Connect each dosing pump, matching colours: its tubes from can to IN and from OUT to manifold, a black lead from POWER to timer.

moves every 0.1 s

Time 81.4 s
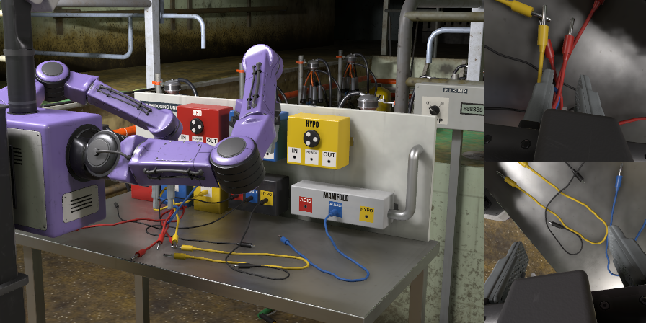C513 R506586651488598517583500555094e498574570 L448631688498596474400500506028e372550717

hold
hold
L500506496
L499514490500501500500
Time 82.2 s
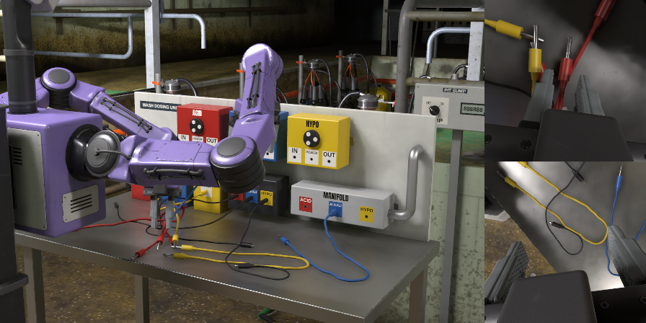C513 R506586651489598517583500555094e498574570 L447644680497596473400499509028e376554716

L499521492500501499500
R499500500 L499513497
hold
hold
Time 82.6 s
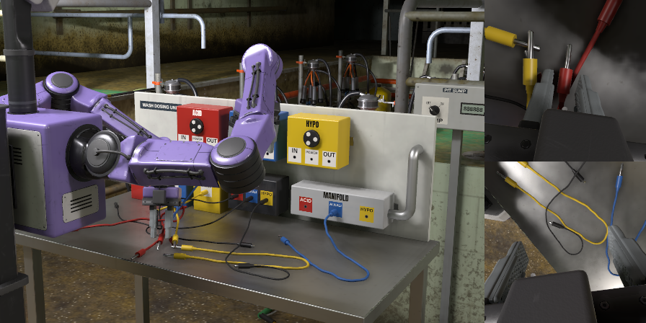C513 R505586651489598517583500555094e498574570 L447649679497596473401500510028e377557716

L500500500
L500500500500500500472
hold
hold
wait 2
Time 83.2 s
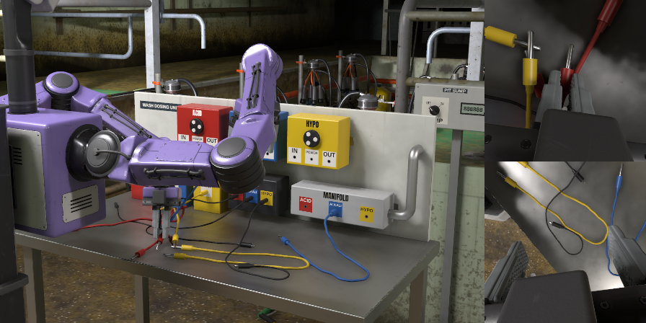C513 R506586651488598517583500555094e498574570 L447649679497596473401500510013e377557716

hold
Le498510506
Le494521513
L500500500e491532518
L500500500e490539518
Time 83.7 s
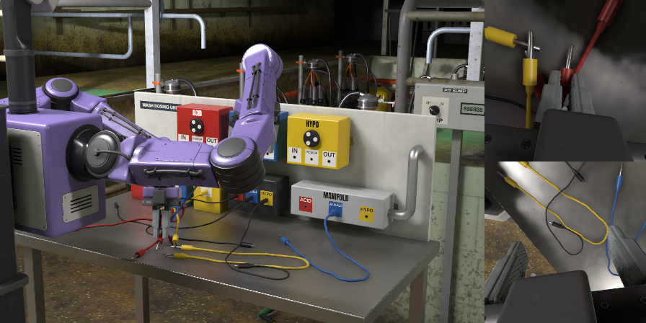C513 R506586651488598517583500555094e498574570 L447649679497596473401500510013e376563719

Le491542515
Re501500500 Le491545512
Le491547508
L500495500500499500500e493533505
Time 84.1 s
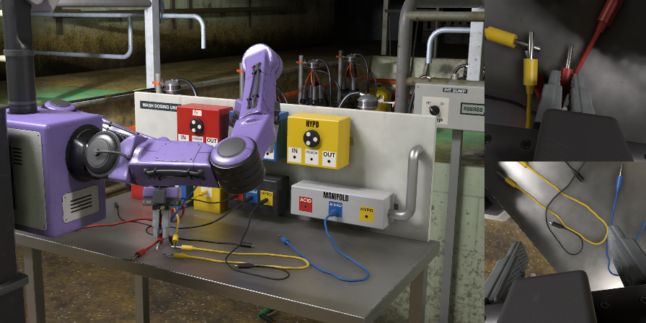C513 R506586651488598517583500555094e498574570 L447648679497596473401500510013e372578724

L499486500500498500500e495514503
L499471497499492500500
L497456493498483500500
L497446490496472500500
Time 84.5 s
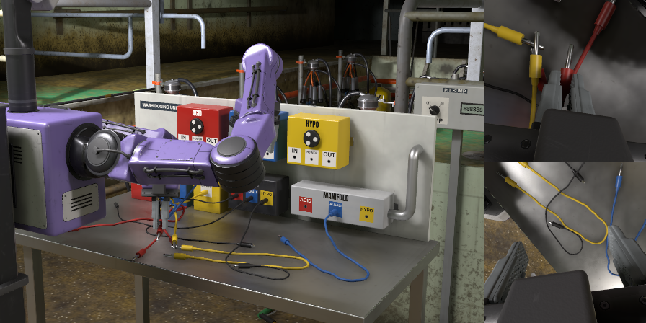C513 R506586651489598517583500556094e498574570 L447640678500596472400500501013e370579726

L496441490495463500500e481461510
L497441492494458499500e477460509
L498442495494456498500e475458506
L500442500495456497500e475454502
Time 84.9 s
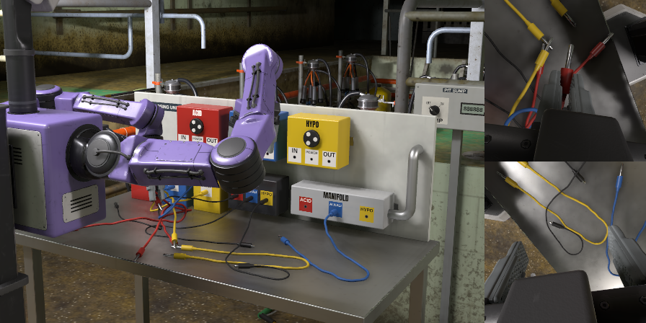C513 R506586651488598517583500556094e498574570 L446619675516594470411501454013e362564729

L502444504495456497500e475453498
L504445509496456497500e476453493
L505447514496456496500e477453489
L507450522497455495500e478455485
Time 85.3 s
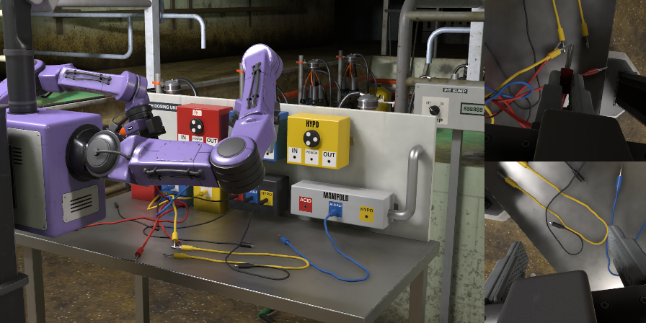C513 R505586651488598517583500556094e498574570 L447600678534591479448500415013e353547727

L510455529498455495500e481458482
L513465539499455495500e487463479
L516475547500455495500e493468478
L519489555501455495500e500474479
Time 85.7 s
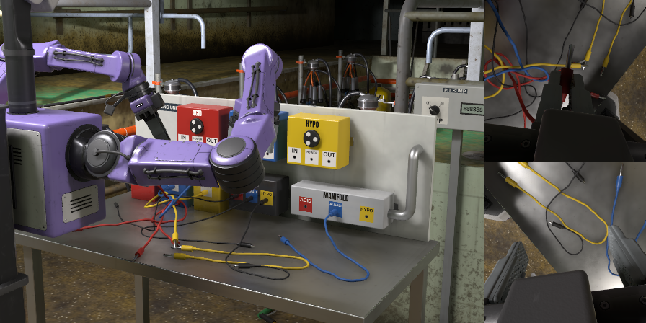C513 R505586651488598517583500555094e498574570 L451586690546589500500500400013e348533721

L521500561501455494500e510480479
L523513566502456495500e520487478
L524522568503456495500e531494478
L525531568504458496500e541503478
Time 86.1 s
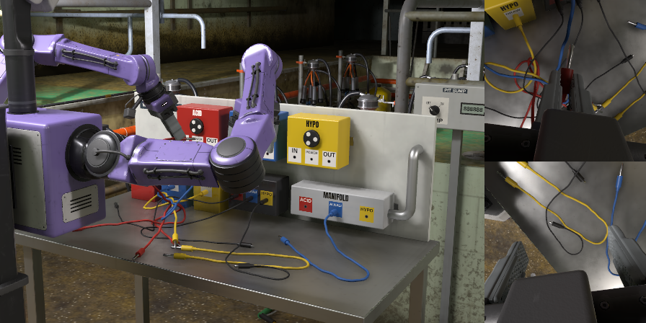C513 R505586651489598517583500555094e498574570 L459589712544586526552499415013e354528713

L525535565505460496500e547512480
L524534557504468497500
L522526547503477498500
L517516534502487499500
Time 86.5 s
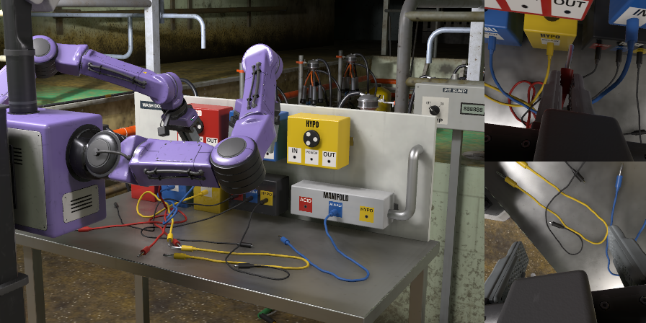C513 R506586651489598517583500555094e498574570 L468599733532583546583500444013e369534707

L511508523
L506504512
hold
hold
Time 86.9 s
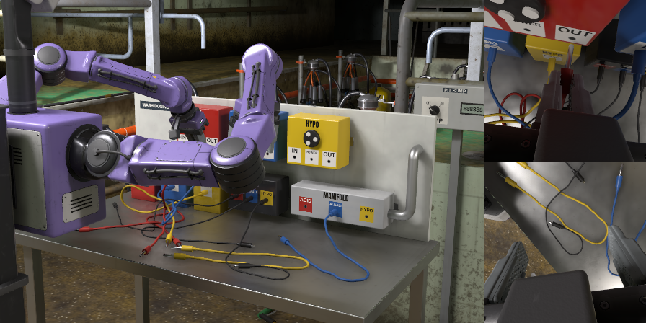C513 R505586651489598517583500556094e498574570 L471601739530582549585500448013e373538707

hold
hold
hold
hold
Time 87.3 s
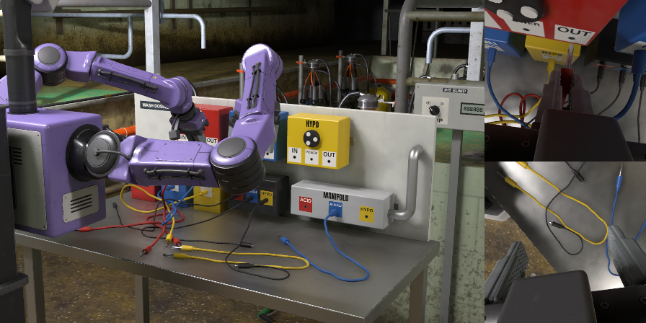C513 R506586651488598517583500556094e498574570 L471602739530582549585500448013e373538707

hold
hold
hold
L501499502
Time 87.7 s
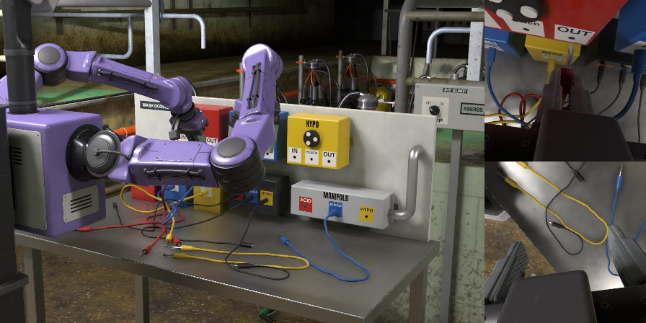C513 R506586651488598517583500555094e498574570 L471602739530582549585500448013e373538707

L502498504
L504499508
L505500509
L504500508
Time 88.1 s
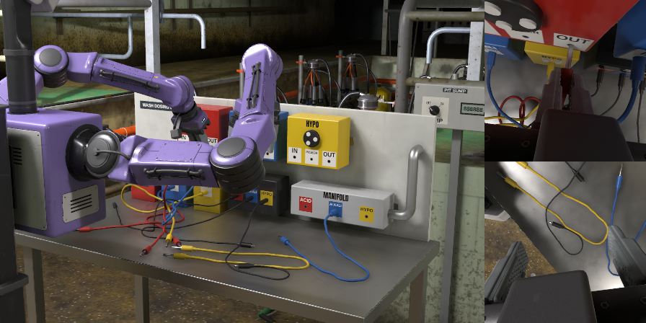C513 R505586651489598517583500555094e498574570 L473601742530582549585500448013e374539707

hold
hold
hold
hold
L503500505
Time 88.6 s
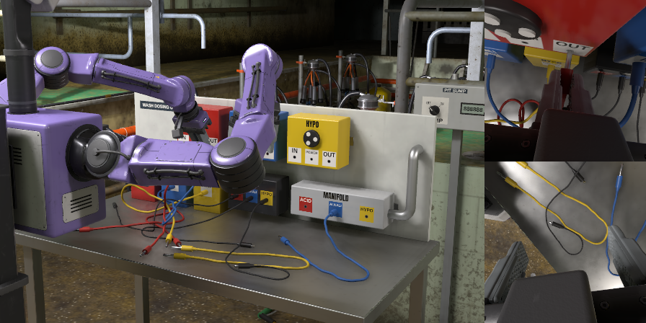C513 R505586651489598517583500556094e498574570 L473601743530582549585500448012e375540707

L506500510
L509500514e508515504
L511500517
L512500519
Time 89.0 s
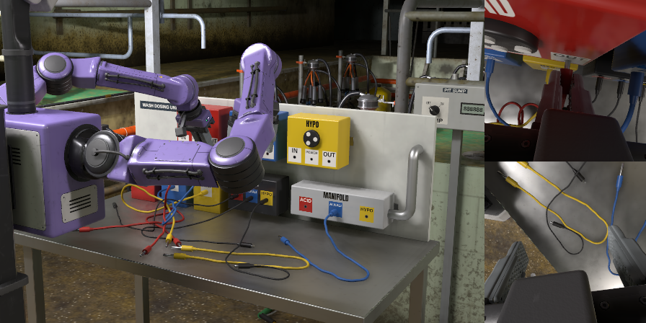C513 R505585650489598517583500556094e498574570 L475601745528583548585500448013e377544708

L512500521
L512500522
hold
hold
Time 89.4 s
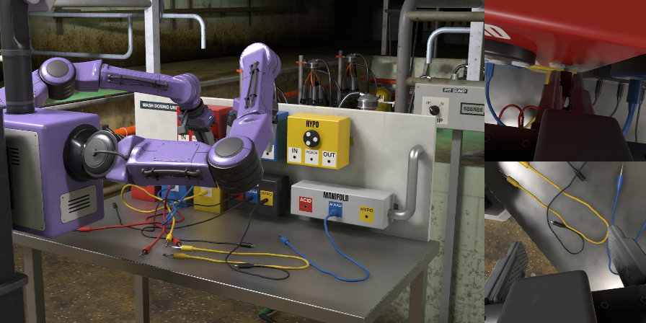C513 R505585650489598517583500556094e498574570 L476601747528584547585500448013e379547708

hold
hold
hold
L502501504
L498501498
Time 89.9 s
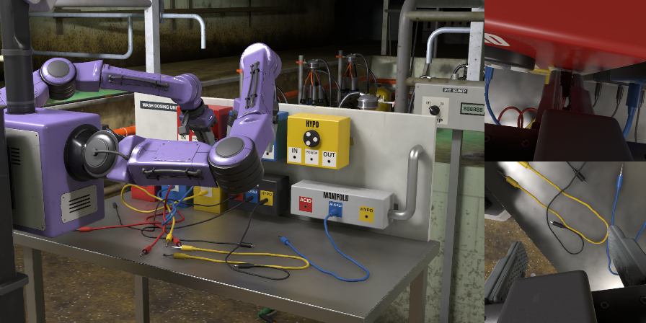C513 R505585650489598517583500555094e498574570 L477601748529583547585500448012e379547708

L497501497
hold
L498500497
hold
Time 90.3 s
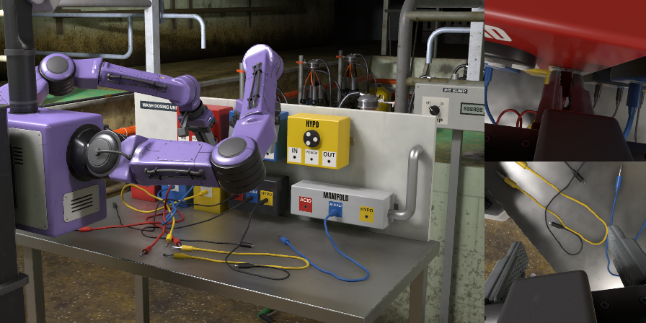C513 R506586651488598517583500555094e498574570 L477601748530582549585500448012e377544708

hold
L499499499500500500500
hold
hold
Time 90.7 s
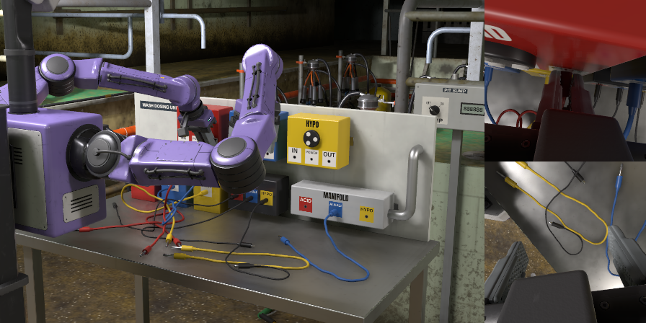C513 R506586651488598517583500555094e498574570 L477601748530582549585500448012e378545708

hold
L499499500
hold
hold
hold
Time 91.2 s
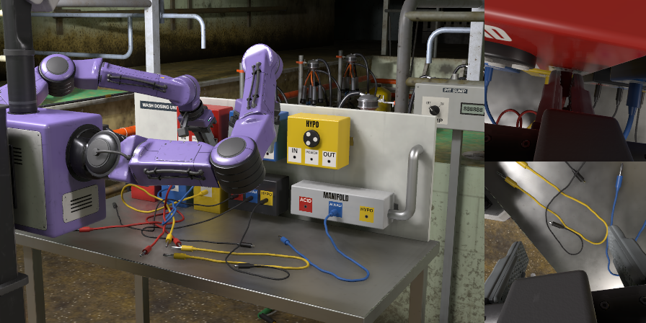C513 R506586651488598517583500555094e498574570 L477601748530582549585500448012e378545708

R499500500500499500460 L499499499500500500517
R495503502500495500460 L499500498
R490507506500489500460 L498500497
R482514511500478500460
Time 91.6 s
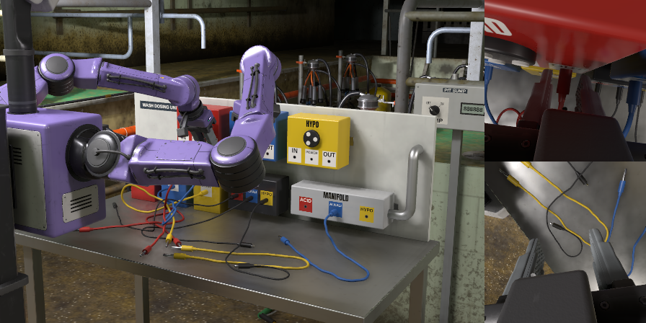C513 R504587652487598516578500562054e498574570 L476601747530582549585500448029e377544708

R476519516501469501460 L498499499
R470524520501461501461 L497495497
R468525521501459501500e505485515 L494489492
R466526521501457501500 L486481486499502501500
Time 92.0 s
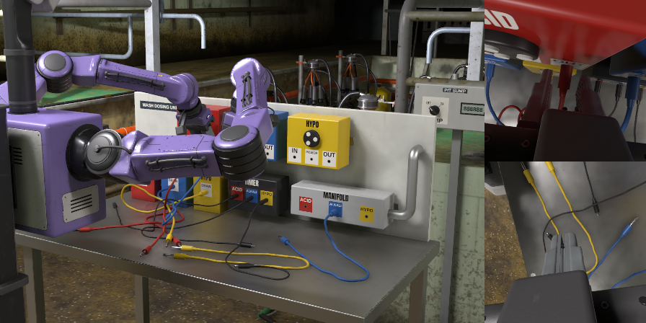C513 R493596659480598509542500591003e499569573 L475599746530582549585500448029e376543708

R466526521501457501500 L476475483497505502540
R467526521501457501500 L459477485494511505540
R467526522501457501500 L443482490490518508540e440479529
R467526522500457501500 L428490496487524511528e429490538
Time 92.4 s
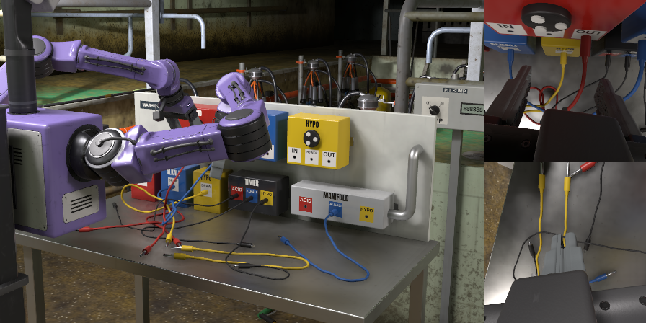C513 R482605666477597498490500600003e502562583 L460591740531587538576501435089e363533712

R467526522500457501500 L421493500486527513500e426502539
R468526522500457501500 L417496501487529515500e429508532
R469526521500457501500 L416495501488529517500e435511524
R470527521500457501500 L416495501489530518500e441511516
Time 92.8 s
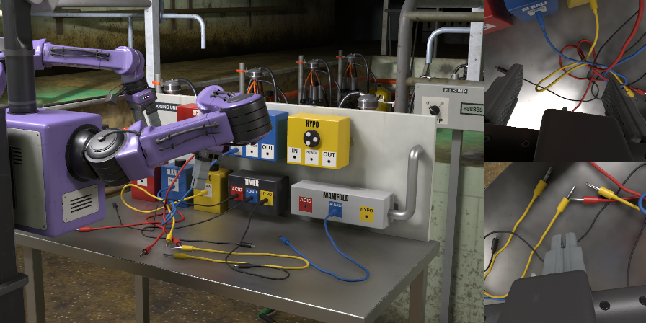C513 R471615674481597485441501581003e503557599 L431589741524596514550500413093e337534724

R470527521500457501500 L415495502491529519500e447511510
R470527522500457501500 L414495503493530520500e451509504
R470526522500457501500 L414495504494529520500e455507499
R471525522500458501500 L416494505496529520500e458505496
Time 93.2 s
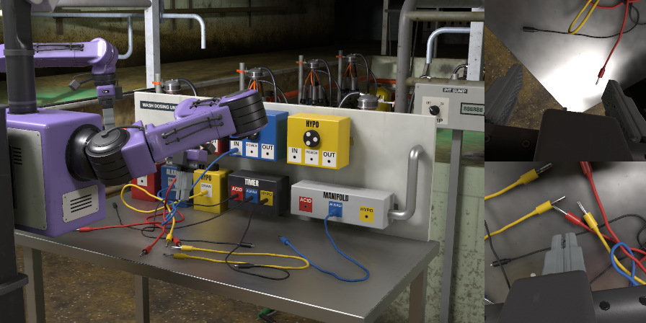C513 R460624681490597476408501540003e501556617 L401588742505600501516501401093e318538727

R473523521500461501500 L421494505497527519500e462504493
R479519517500469501500 L437495505499522516500e470503493
R485514512501478500500 L455497504500515512500e480502494
R493507506501488500500 L476498502500508507500
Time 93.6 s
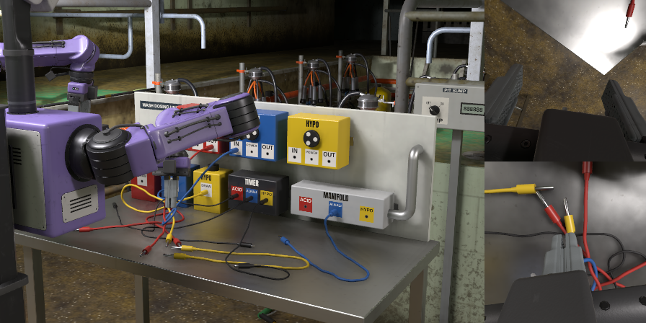C513 R453631687499596474400500504003e498560631 L380586744489599501491500400093e306540724

hold
hold
R500500500 L500501500500500501500
hold
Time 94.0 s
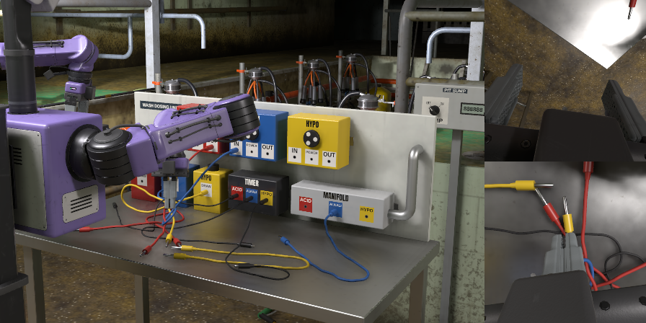C513 R453631687499597474400500502003e497560632 L379586744486599501489500401093e305540724

R500501500
R500506499498501500500
R499514498495501500500
R498525496490501500500
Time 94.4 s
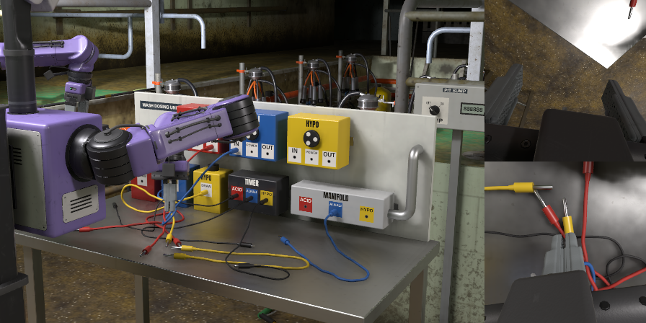C513 R452634687499596471400500503003e497561633 L379586744486599501489500401093e305540724

R498533495487502501523
R498532495488502501500
R498525496491502500500
R499513498
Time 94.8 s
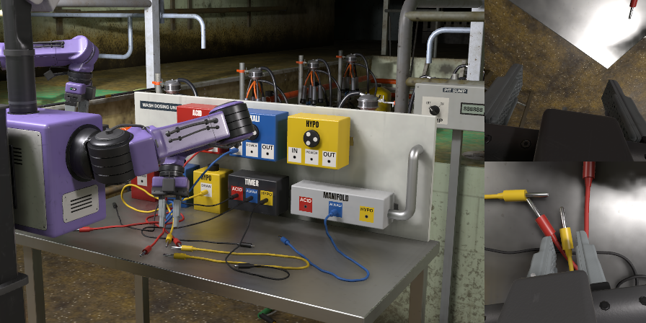C513 R452644685498591458400500505026e494566640 L379586744486599501489500401093e305540724

L500499499
R500501500500500500500
hold
R500500500
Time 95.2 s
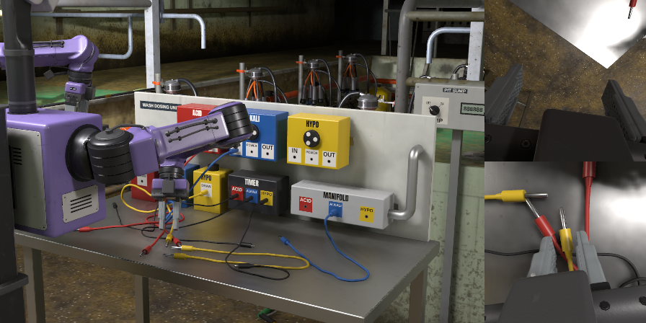C513 R452645685498590457400500505026e494566641 L379586744486599501489500401093e305539724

R500500500500500500496
R500502499
R500506499e502507499
R500510500
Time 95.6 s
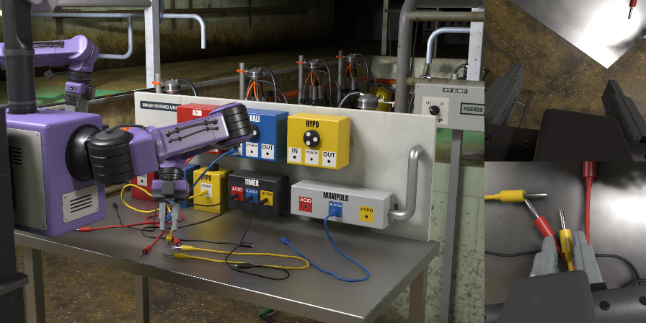C513 R452646685498590457400500505022e494567641 L379586744486599501489500401093e305539724

R500511500
R500510500
R500507500
R500504500
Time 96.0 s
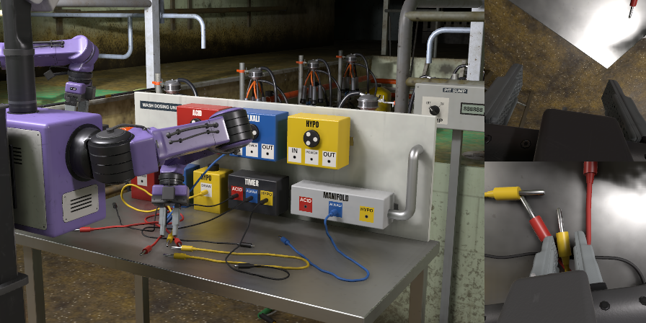C513 R452650685498590457400500505022e494570642 L379586744486599501489500401093e305539724

hold
hold
R500501500500500500478
hold
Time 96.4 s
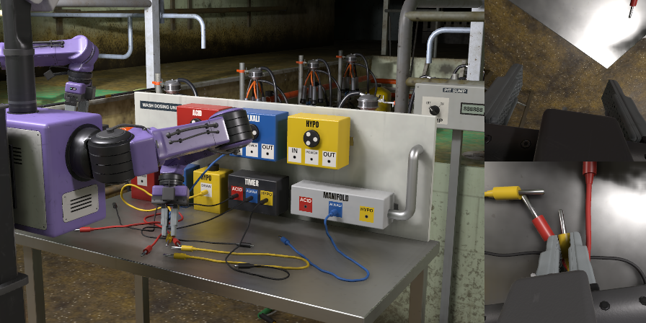C513 R452650685498590457400500505012e494570642 L379586744486599501489500401093e305539724

hold
hold
hold
hold
R500498501505500500500
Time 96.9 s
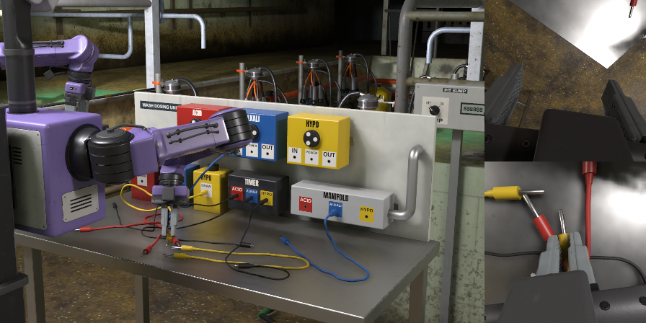C513 R452650685498590457400500505012e494570642 L379586744486599501489500401093e305539724

R500496503512500500500
R500491506523500499500
R501487509531500499500
R501483510538500498500e523502447
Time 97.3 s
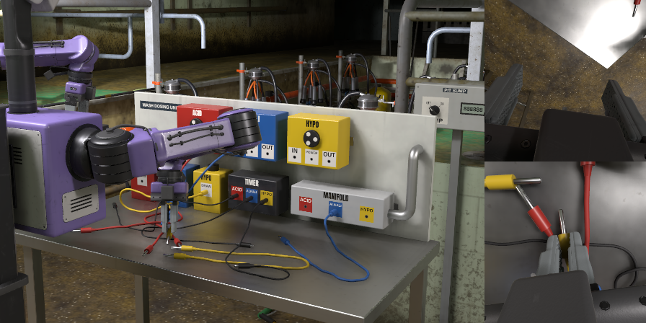C513 R452647688499599484400500505012e499569633 L379586744486599501489500401093e305539724

R501480511540501498500e521508443
R500475510537505497500
R502469509531512497500
R504463506520523497500
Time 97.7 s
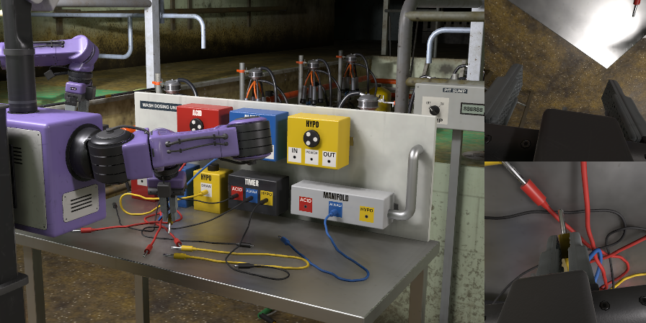C513 R452637691504596527401500514012e504570615 L379586744486599501489500401093e305539724

R506458504511532497500
R509455501504539498500
R511454500501542499500e490465511
R514454499500543500500e488463509
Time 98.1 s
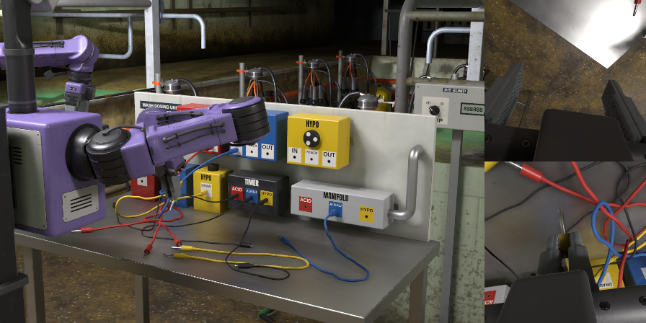C513 R456622691519594528418500558012e503560615 L379586744486599501489500401093e305539724

R515454498500543500500e486462507
R518454498500543499500e484460506
R520456498500544499500e482462504
R523458498499544500500
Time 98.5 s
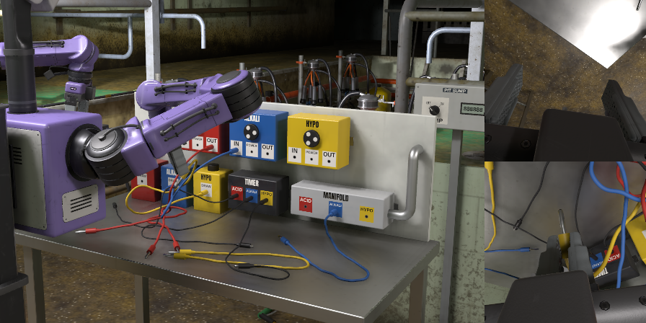C513 R462606691530594514459500591012e498547617 L379586744486599501489500401093e305539724

R525459498499544501500
R528462498499543502500
R530465499500542504500
R531470499501541508500e492486493
